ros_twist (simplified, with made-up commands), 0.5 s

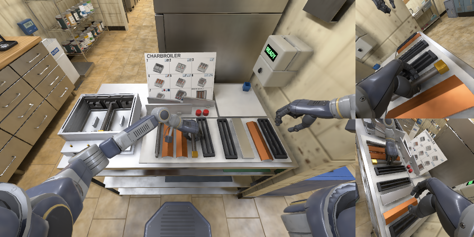R 395 -402 237, 0 0 -100, 77 64 0, 26, tips 15 27 125, 24 68 126, 6 67 126, -10 40 66, -21 39 60. L 459 -83 26, 0 -21 -98, -1 98 -21, 16, tips 15 -31 124, 24 -62 125, 6 -62 125, -10 -40 60, -21 -40 54. Base. Head 0 52. Camera 108 -1 648, 61 0 -79, 0 -100 0

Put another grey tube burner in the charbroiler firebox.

right_twist: {linear: {x: 0.000, y: 0.000, z: 0.000}, angular: {x: 0.00, y: 0.00, z: 0.00}}
right_gripper: {position: 0.026}
right_thumb: {thumb_x: 0.000, thumb_y: 0.000, thumb_z: 0.000}
right_index: {index_x: 0.000, index_y: 0.000, index_z: 0.000}
right_middle: {middle_x: 0.000, middle_y: 0.000, middle_z: 0.000}
right_ring: {ring_x: 0.000, ring_y: 0.000, ring_z: 0.000}
right_little: {little_x: 0.000, little_y: 0.000, little_z: 0.000}
left_twist: {linear: {x: 0.004, y: 0.010, z: 0.085}, angular: {x: 0.00, y: 0.00, z: 0.00}}
left_gripper: {position: 0.001}
left_thumb: {thumb_x: 0.000, thumb_y: 0.000, thumb_z: 0.000}
left_index: {index_x: 0.000, index_y: 0.000, index_z: 0.000}
left_middle: {middle_x: 0.000, middle_y: 0.000, middle_z: 0.000}
left_ring: {ring_x: -0.002, ring_y: -0.003, ring_z: -0.004}
left_little: {little_x: -0.001, little_y: -0.002, little_z: -0.002}
cmd_vel: {linear: {x: 0.000, y: 0.000}, angular: {z: 0.000}}
head: {pan: 0.00, tilt: 0.00}
